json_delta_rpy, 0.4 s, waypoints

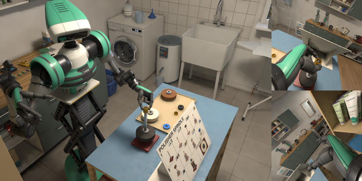R 342 -461 518, 81 49 -32, 51 -86 -3, 96, tips 15 -12 123, 21 106 124, 4 106 125, -13 107 122, -28 104 102. L 519 5 262, 44 -70 -57, -84 -54 1, 13, tips 15 -26 124, 15 -63 125, 7 -45 63, -10 -43 56, -22 -41 51. Base. Camera 1018 -836 1076, -45 68 -58, 84 55 -2

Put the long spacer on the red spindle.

{"right": {"position": {"x": -0.1, "y": 0.2, "z": 0.1}}, "left": {"position": {"x": -0.1, "y": 0.1, "z": -80.2}, "grip": 0.00, "thumb": {"thumb_x": 1.5, "thumb_y": -16.4, "thumb_z": -4.7}, "index": {"index_x": 3.0, "index_y": 16.8, "index_z": -6.1}, "middle": {"middle_x": -0.1, "middle_y": 0.5, "middle_z": 0.3}, "ring": {"ring_x": -0.5, "ring_y": 0.4, "ring_z": 0.2}, "little": {"little_x": 0.3, "little_y": 0.0, "little_z": -0.1}}}
